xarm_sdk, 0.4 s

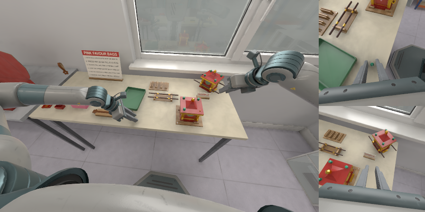R 604 -266 182, 53 12 -84, 21 -98 0, 25. L 464 217 19, 24 -39 -89, -85 -53 0, 30. Base. Camera 130 12 565, 63 10 -77, 15 -99 0
right.set_servo_cartesian([604.1, -265.7, 181.8, -179.9, -33.1, 12.0])
right.set_gripper_position(166)
left.set_servo_cartesian([463.8, 217.2, 18.9, 179.9, -27.2, -58.2])
left.set_gripper_position(196)
base.move(0.0, 0.0, 0.0)

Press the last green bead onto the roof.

right.set_servo_cartesian([604.2, -265.7, 181.7, -179.9, -33.1, 12.0])
left.set_servo_cartesian([464.6, 209.3, 32.3, 179.9, -27.2, -58.2])
left.set_gripper_position(0)
base.move(0.0, 0.1, 0.0)
